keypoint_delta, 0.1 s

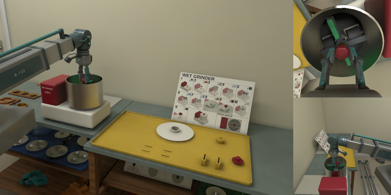R -318 408 1254, 0 100 0, -78 0 62, 38. Base. Camera 654, 2 37 93, 100 -5 0

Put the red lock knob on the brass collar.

R500506500471500523530500477
